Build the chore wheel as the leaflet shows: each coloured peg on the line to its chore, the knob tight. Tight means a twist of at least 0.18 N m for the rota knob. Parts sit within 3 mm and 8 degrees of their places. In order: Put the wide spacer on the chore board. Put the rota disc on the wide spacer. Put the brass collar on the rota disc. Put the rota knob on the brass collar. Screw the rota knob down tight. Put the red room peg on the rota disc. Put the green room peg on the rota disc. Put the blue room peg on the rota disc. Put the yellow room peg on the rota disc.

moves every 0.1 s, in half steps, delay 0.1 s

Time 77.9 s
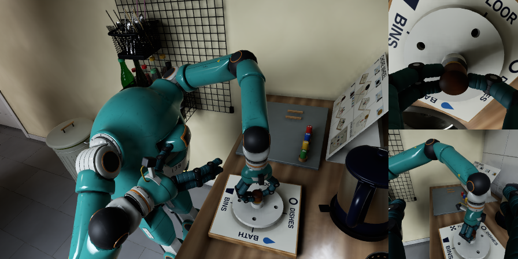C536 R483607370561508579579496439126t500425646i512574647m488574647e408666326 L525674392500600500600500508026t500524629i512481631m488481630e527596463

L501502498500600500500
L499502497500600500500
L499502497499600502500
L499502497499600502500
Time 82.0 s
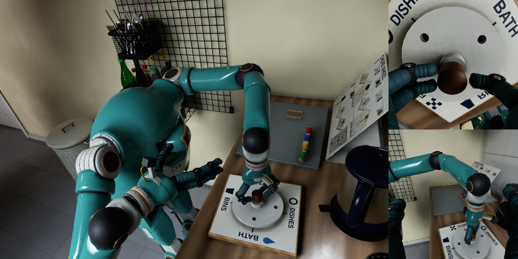C536 R483607370561508579579496439126t500425646i512574647m488574647e408666326 L525675392500600500409500458038t500528629i512473630m488473631e532608465

L500500500501400498500
L500500500500400500500
L500500500500398500500
L500498500500398500500
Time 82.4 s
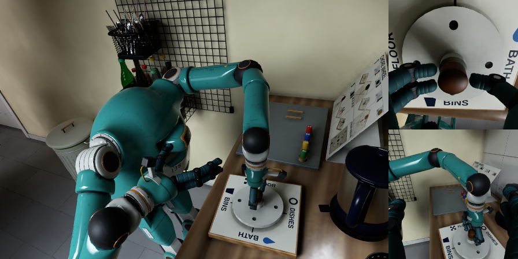C536 R483607370561508579579496439126t500425646i512574647m488574647e408666326 L525675392500600500474500404038t500528629i512473630m488473631e531605465

L500500500500398500500
L500500500500398500500
L500500500500398500500
L500500500500398500500e489478495
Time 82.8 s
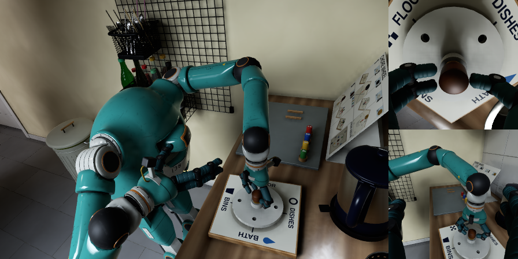C536 R483607370561508579579496439126t500425646i512574647m488574647e408666326 L525675392500600499549499413038t500528629i512473630m488473631e530602465

L500500500502398501500
L500500500502398501500
L500502500500398500500
L501500498501400498500
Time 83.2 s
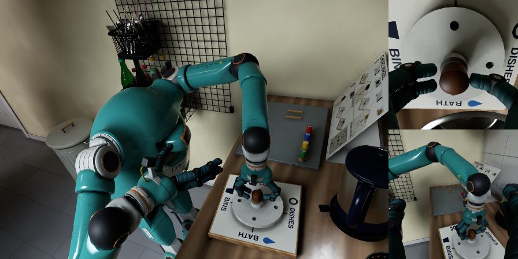C536 R483607370561508579579496439126t500425646i512574647m488574647e408666326 L525675392500600500596500473038t500528629i512473630m488473631e528598463

L500498500501400498500
L500498500500398500500
L500500500500398500500
L502502501500404500500
